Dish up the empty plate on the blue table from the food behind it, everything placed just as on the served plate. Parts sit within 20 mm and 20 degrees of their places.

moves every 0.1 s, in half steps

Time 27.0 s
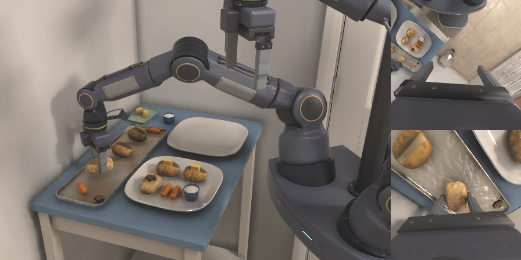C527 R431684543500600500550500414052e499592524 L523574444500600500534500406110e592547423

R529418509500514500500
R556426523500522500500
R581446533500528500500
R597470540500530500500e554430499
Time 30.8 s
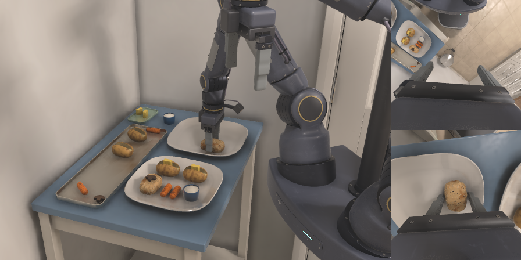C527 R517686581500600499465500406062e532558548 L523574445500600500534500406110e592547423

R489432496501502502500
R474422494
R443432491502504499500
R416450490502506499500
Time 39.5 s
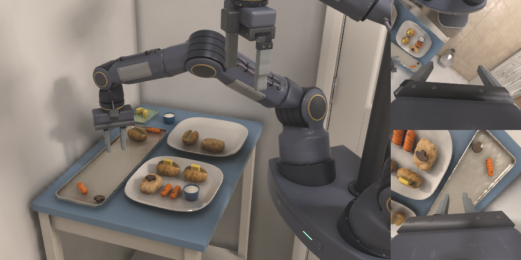C527 R442668539500600500406500467032e509583506 L524574444500600500534500406110e592547423

R417502421498472501500
R421506426498474501500
R426512429498476501500
R443514446500480503500
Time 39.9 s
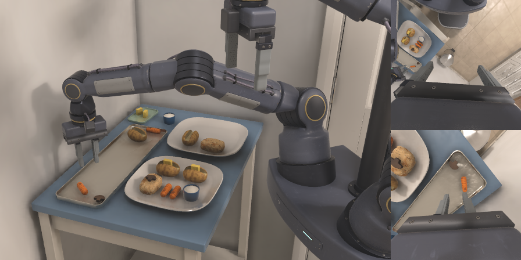C527 R426670524500600500413500450032e502595508 L523574444500600500534500406110e592547423

R460512463500486503500
R480508480501492502500
R495504494
hold
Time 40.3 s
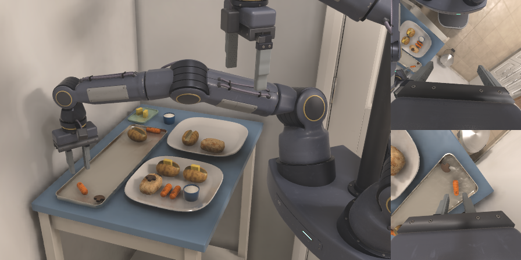C527 R422672520500600500416500446032e499601509 L524574444500600500534500406110e592547423

R501498502498500501500
hold
hold
R503518500
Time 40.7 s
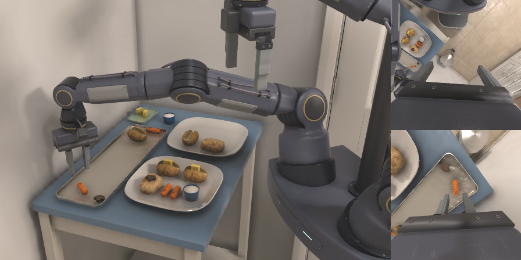C527 R421672521499600500416499446032e498601509 L524574444500600500534500406110e592547423

R503538500
R503554500
R501554502500500500497
R503550500e490534495
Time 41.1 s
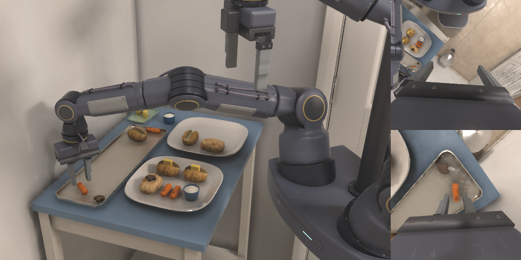C527 R421683521500600500416500446032e497606509 L523574444500600500534500406110e592547423

R503540500
R502530499500500500497
R503518500
R503508500500500500497
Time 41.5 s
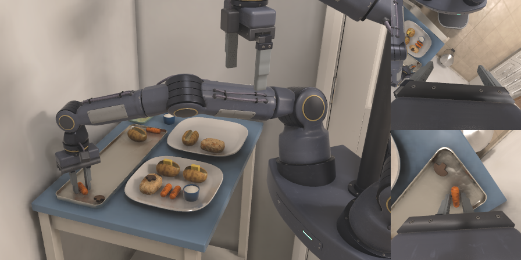C527 R421689521500600500416500446023e496610508 L523574444500600500534500406110e592547423

hold
R502498499500500500497
hold
R503498500500500500497
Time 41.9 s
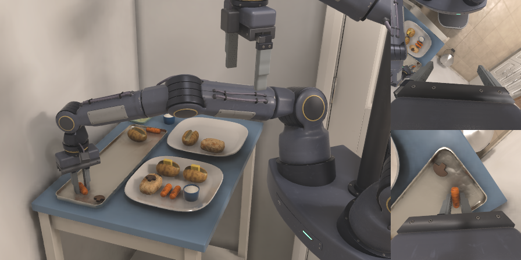C527 R421690521500600500416500446018e496610509 L524574444500600500534500406110e592547423

hold
R503494500
R502476499
R503452500
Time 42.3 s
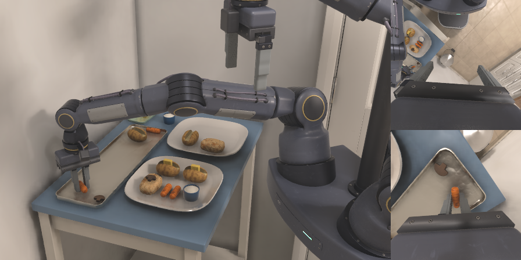C527 R421687521500600500416500446018e496609509 L523574444500600500534500406110e592547423

R512428508501498502500
R526416518501494502500
R548424535500488500500
R571444553500484500500e539418488
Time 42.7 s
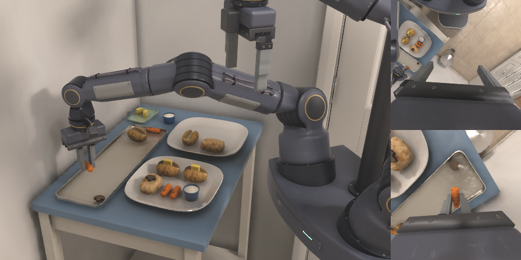C527 R428672526500600500419500441018e501596507 L524574444500600500534500406110e592547423

R587470562500484500500e543424489
R591486564500484500500e541432499
R594498567502484499500e536440509
R594500570502484499500e534444516
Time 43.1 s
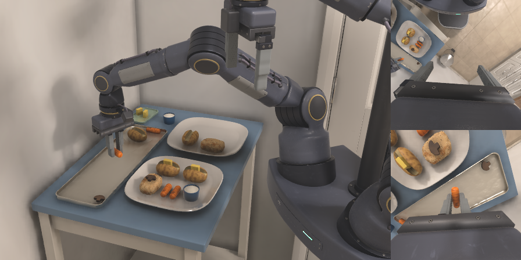C527 R447669540499600500427500432018e510581507 L523574444500600500534500406110e592547423

R592500568500484500500e532448522
R591498567500486500500
R591498567502486499500
R591500567502486499500
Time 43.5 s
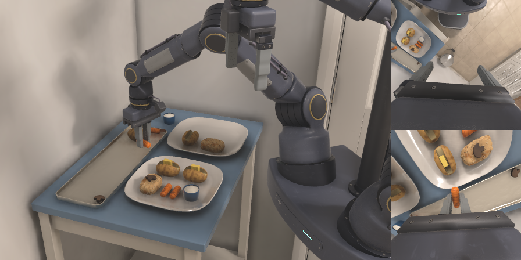C527 R465670554499600500435500424018e517569513 L524574444500600500534500406110e592546423

R591500567500484500500
R590498565499484498500e530466545
R591498567500484497500e530470545
R592500568502486499500e532470549
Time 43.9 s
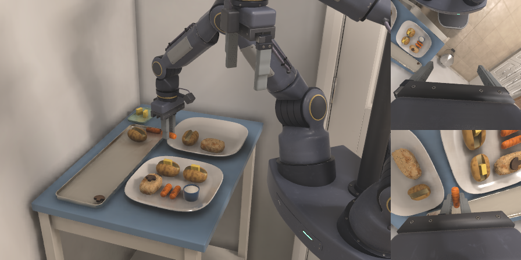C527 R482670566500600499443500418018e524561523 L524574444500600500534500406110e592547423

R592500568500486500500e534470555
R591500567500486500500e535474557
R591498567500484500500e536478558
R590498565500484500500
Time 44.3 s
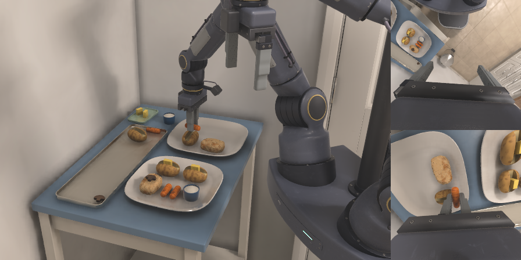C527 R503670582499600499453499412018e532556535 L523574444500600500534500406110e592547423

R591502567502486499500
R589504564502486499500
R585510559500486500500
R575514554500488500500
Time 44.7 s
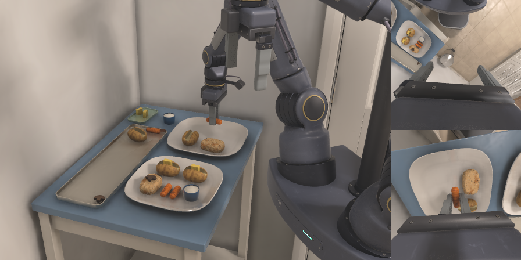C527 R519671594500600499461499408018e540553548 L524574444500600500534500406110e592547423

R555514540502490499500
R532508522
R515504508500498500500
hold
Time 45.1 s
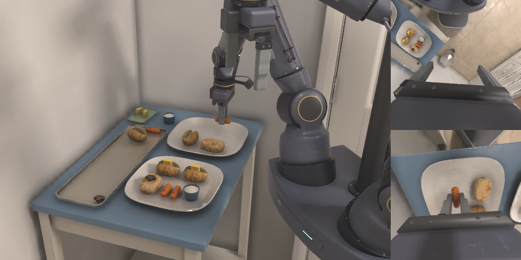C527 R527674600500600499466500406018e541554554 L523574444500600500534500406110e592547423

hold
hold
R503498500
R503502500
R503522500501498502500
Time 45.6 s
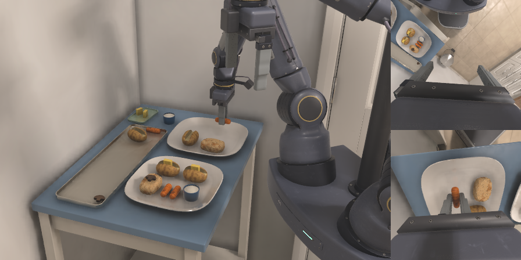C527 R527674600500600500466499406018e541554554 L523574444500600500534500406110e592547423

R503544500
R502556499
R502554499
R503542497
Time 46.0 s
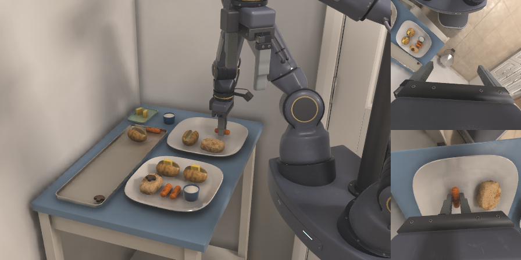C527 R527686600500600500466500406018e534560559 L523574445500600500534500406110e592547423

R504526499500500500513
R504512499
R502502499
hold
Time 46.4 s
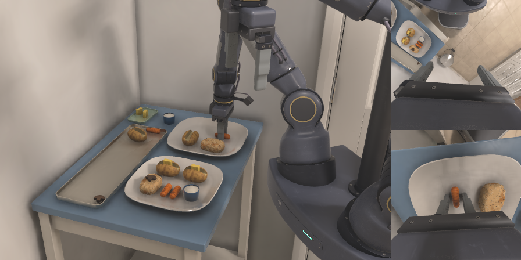C527 R527689600500600500466500406031e531562561 L523574445500600500534500406110e592547423

hold
hold
R503476500
R500454500500500500508e522474471
R490430498501504502500e533464456
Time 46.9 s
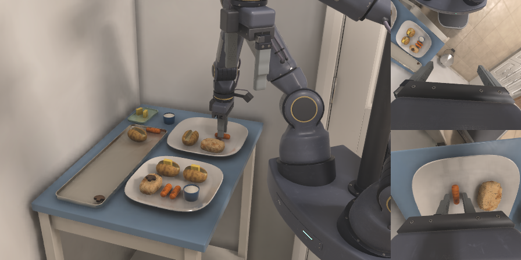C527 R527685600500600500466500406031e534559558 L523574445500600500534500406110e592547423

R476420497500508500517
R446426499500512500500
R419446501500514500519
R401468498502516499500
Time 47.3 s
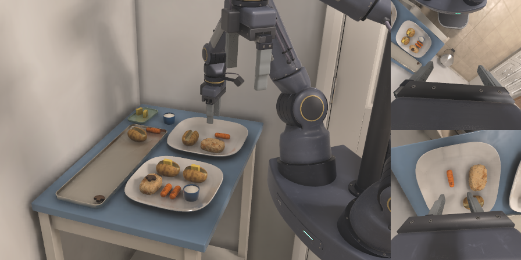C527 R516670600499600500459500409056e537555549 L524574444500600500534500406110e592547423

R392486497500516500508
R392496497500516500500
R394500499500516500500e431546480
R392500497500514500500e432550482
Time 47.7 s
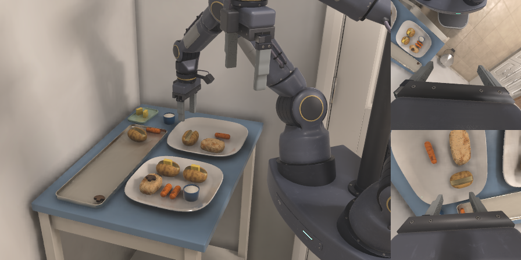C527 R493668600501600500449501414064e523562544 L523574444500600500534500406110e592547423

R390500497500514503500e437554485
R392500497500516503500
R395500497501516502500
R397506499500514500500
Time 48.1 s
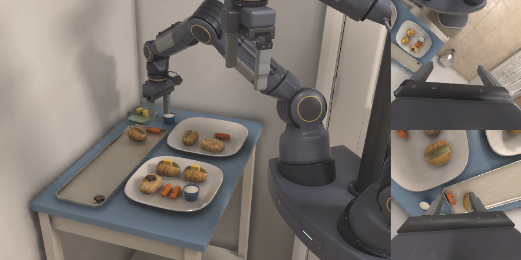C527 R470668599500600501440501420064e511574542 L523574445500600500534500406110e592547423

R407512498500512500500
R428514498500510503500
R452512499500508503500
R479506500
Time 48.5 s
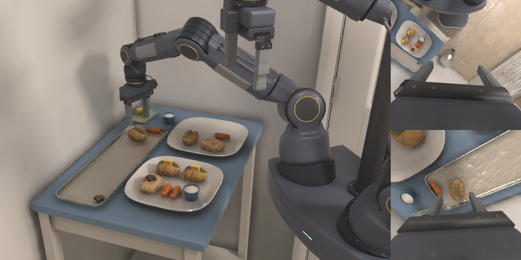C527 R454671599500600500434500425064e503585545 L523574445500600500534500406110e592547423

R496502498
R502500499
hold
hold
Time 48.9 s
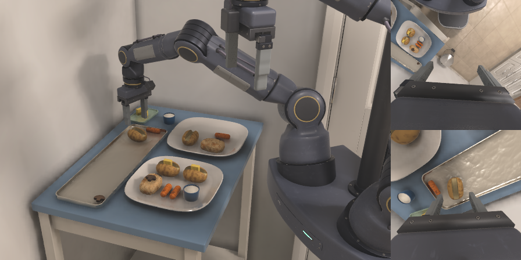C527 R452672599500600500433500425064e503586545 L523574444500600500534500406110e592547423

hold
R503522500
R504548502500500500497
R504562502500500500496e480536501
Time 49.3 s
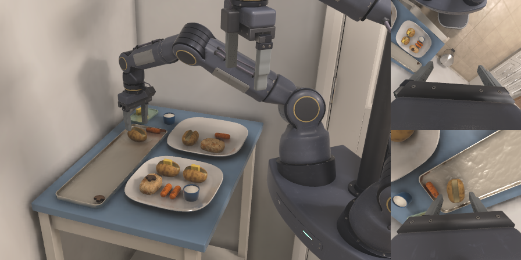C527 R453679599500600500433500425064e502589546 L523574444500600500534500406110e592547423

R502556499
R502544499
R503528500
R503512500501500502497
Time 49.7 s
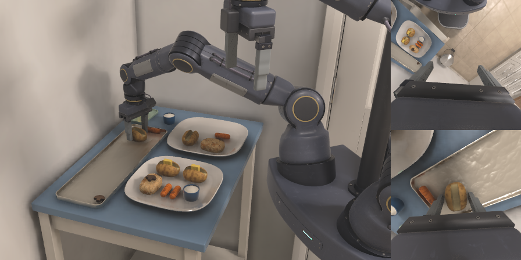C527 R453687599500600500434500425060e499594546 L523574444500600500534500406110e592546423

hold
R500498497500500500497
hold
R502498499500500500497
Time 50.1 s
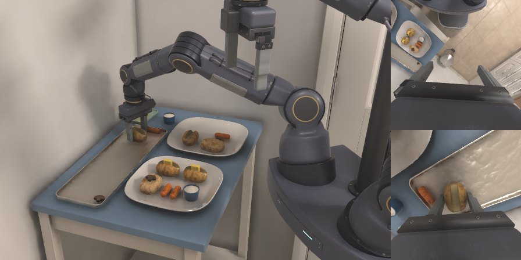C527 R452688599500600500433500425051e499595546 L523574444500600500534500406110e592546423

hold
R504496499500500500497
hold
hold
R502478499500500500496
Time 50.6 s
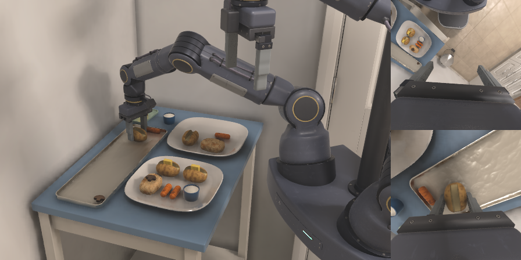C527 R453688599500600500433500425051e499594546 L523574445500600500534500406110e592546423

R502456499500500500509
R510432502501510502500
R525424505500524500500
R549430511500540500500
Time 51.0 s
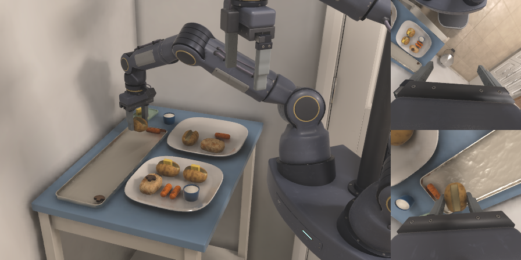C527 R455676600500600500428500431051e502587545 L523574444500600500534500406110e592546423

R571448516500552500500e525456484
R589468521500560500500
R600482525500560500500
R606492526500560500500
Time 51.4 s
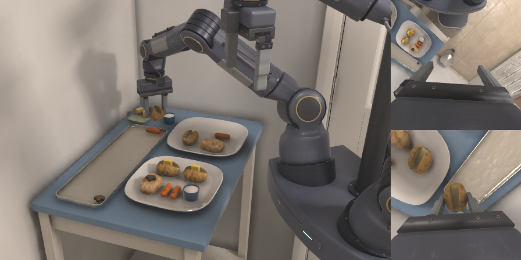C527 R469669603500600500408500460051e508578543 L523574444500600500534500406110e592547423

R604496524502558499500e517476499
R606500526502560499500e513484500
R603504525500558500500e511490507
R592510522500554500500e509494513
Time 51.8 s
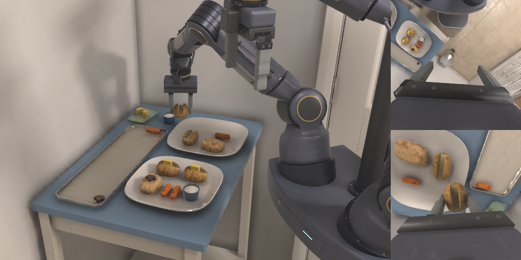C527 R493669610500600500400500507051e512573543 L523574444500600500534500406110e592547423

R579512519500548500500e503498516
R559510513500536500500
R538506507502522499500
R518504503
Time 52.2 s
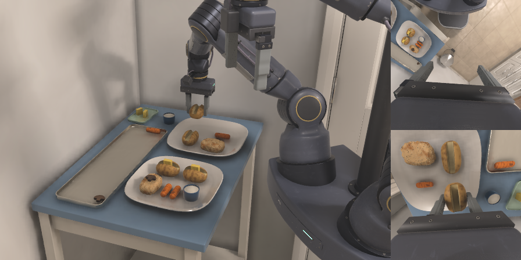C527 R506672613500600501406500534051e512573546 L523574445500600500534500406110e592546423

hold
R502498499
hold
R502500499
R502522499498500501500
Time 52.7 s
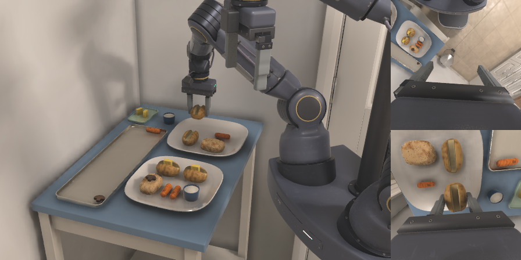C527 R506672613500600501406500535051e512573546 L523574444500600500534500406110e592546423

R502544499497502500500
R504554499
R503550500
R504540499
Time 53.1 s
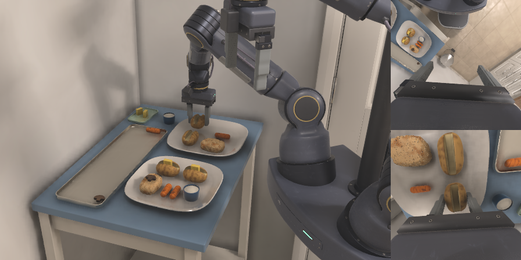C527 R506683613501600499407501536051e509579550 L523574445500600500534500406110e592546423

R503528497500500503512
R502512499
hold
hold
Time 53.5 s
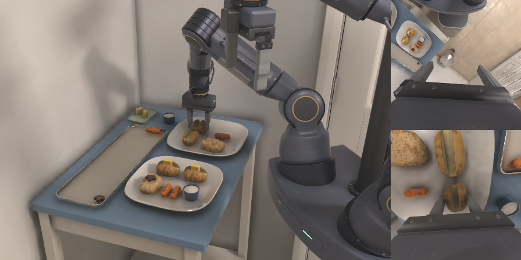C527 R506687613500600499407500536053e508580552 L523574445500600500534500406110e592546423

hold
hold
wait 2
R503478497
R500454497500500500505e509482479
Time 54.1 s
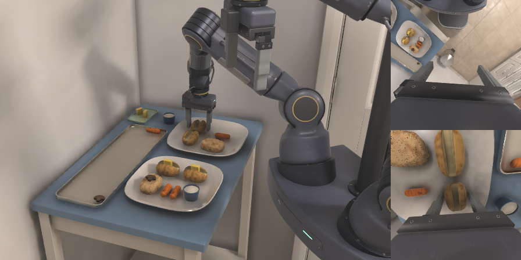C527 R506685613500600499407500536063e509579551 L523574445500600500534500406110e592546423

R487430498
R469420498502498499500
R439430497
R414454494
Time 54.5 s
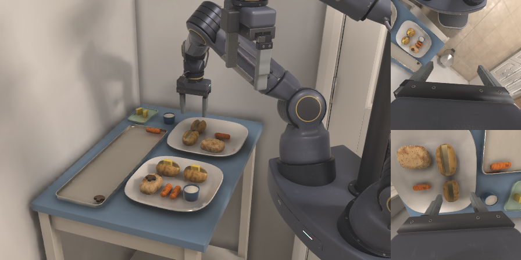C527 R500671613500600500406500535068e511575545 L524574444500600500534500406110e592547423

R395478494500498500500
R394494493e465544493
R397506493
R404512492
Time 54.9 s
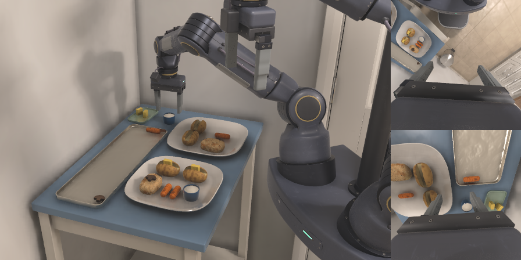C527 R477669611501600500406501534068e504583543 L523574445500600500534500406110e592546423

R427514494
R449514496501498502500
R477508498
R494504500
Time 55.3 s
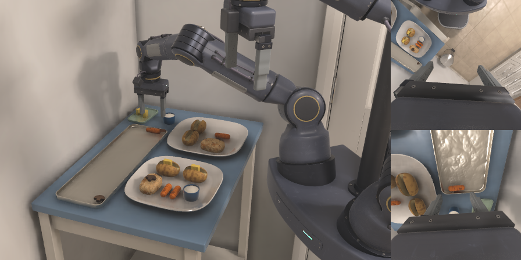C527 R466672611501600500406501533068e501589545 L523574445500600500534500406110e592546423

hold
hold
hold
R503516500
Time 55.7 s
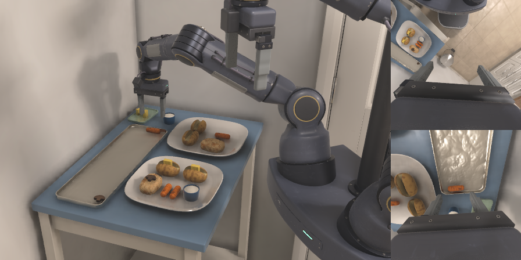C527 R465672611500600500406500533068e501589545 L523574444500600500534500406110e592546423

R503536500
R503552500
R503554500498500501497e487534506
R503548500
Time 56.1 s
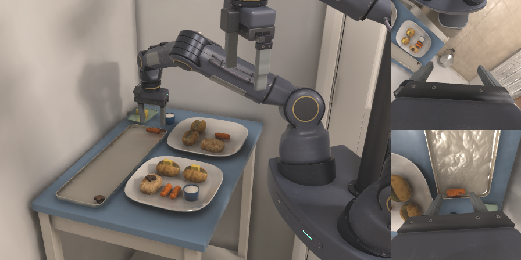C527 R465682611500600500406500533068e499594546 L523574445500600500534500406110e592547423

R503538500
R502526499
R504520499500500500497
hold
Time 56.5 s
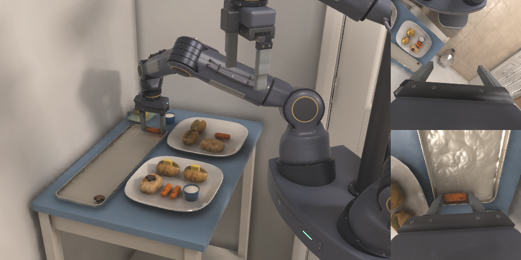C527 R465689611500600499406500533062e498598547 L523574445500600500534500406110e592547423

R502502499500500500497
R502498499
R502498499501500502497
hold
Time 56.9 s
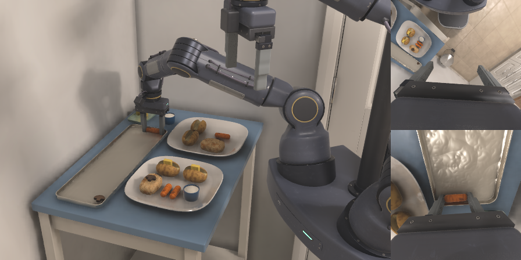C527 R465690611500600500406500533056e497598547 L523574445500600500534500406110e592547423

R502496499500500500497
hold
hold
R504476499
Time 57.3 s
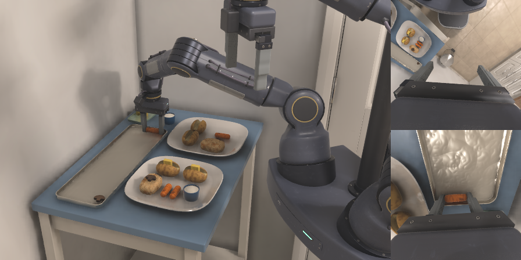C527 R465689611500600500406500533053e497598547 L523574445500600500534500406110e592547423

R506452498
R513426494500500500497
R529416491500500500496e522446476
R558424482500500500509
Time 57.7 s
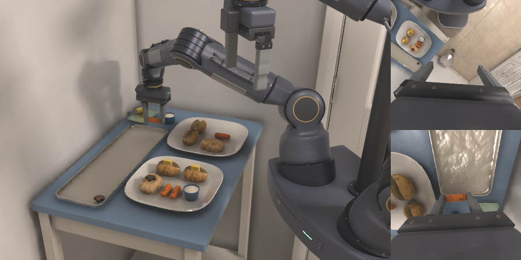C527 R468677610500600500406500533052e501590545 L523574445500600500534500406110e592547423

R586446471500500500497
R602472466502502499496
R608488463502502499509
R609498465e539450472
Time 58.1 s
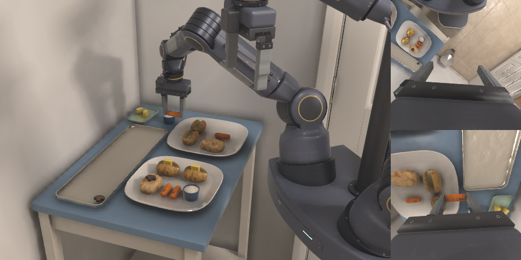C527 R484670605500600500406500534051e509575537 L524574444500600500534500406110e592547423

R611502463500500500497e539454478
R611504463e541456483
R609506465e542458491
R599510468499500498509
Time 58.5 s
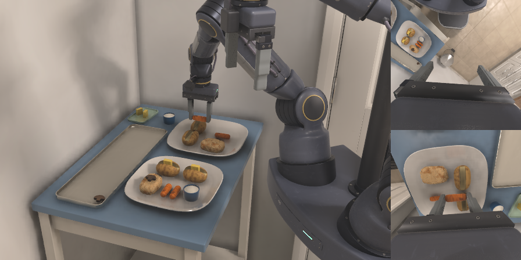C527 R510671597499600500406499534051e518566534 L524574444500600500534500406110e592547423

R586514471
R564514480
R541510486502500499497
R519504494502500499496
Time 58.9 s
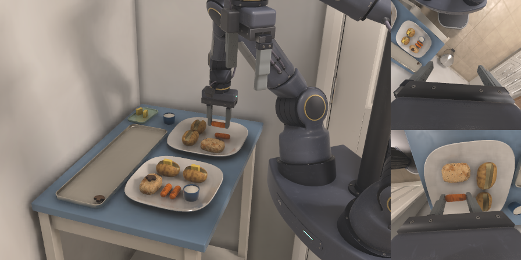C527 R523674592500600500406500534051e524561535 L524574444500600500534500406110e592547423

R507500496500500500509
hold
hold
hold
hold
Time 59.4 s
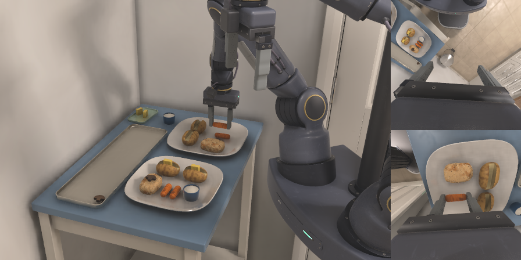C527 R524674592500600500406500534051e524561536 L523574444500600500534500406110e592547423

R501522502
R501548502500500500509
R501558502
R503554500
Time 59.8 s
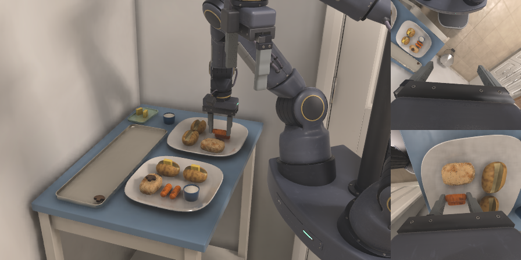C527 R524682592500600500406500534051e521564541 L523574444500600500534500406110e592547423

R504540499
R503526497500500500514
R502512499
hold
